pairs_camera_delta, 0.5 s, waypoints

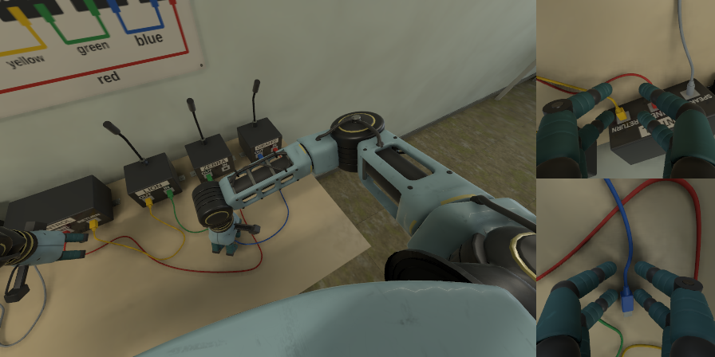R -110 175 565, 0 57 82, -15 81 -56, 19, tips 19 -17 131, 19 17 131, -19 17 131, -19 -17 131. L -488 172 481, -24 34 91, -96 3 -26, 28, tips 19 22 131, 19 -22 131, -19 -22 131, -19 22 131. Base. Head -17 55. Camera 580, 0 -57 -82

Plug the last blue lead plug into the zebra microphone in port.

R: position x=+0 y=+0 z=+0 grip=-10 thumb thumb_x=+0 thumb_y=+5 thumb_z=+0 index index_x=+0 index_y=-5 index_z=+0 middle middle_x=+0 middle_y=-5 middle_z=+0 ring ring_x=+0 ring_y=+6 ring_z=+0 | L: grip=-1 index index_x=+0 index_y=+0 index_z=+0 middle middle_x=+0 middle_y=+0 middle_z=+0 ring ring_x=+0 ring_y=+0 ring_z=+0
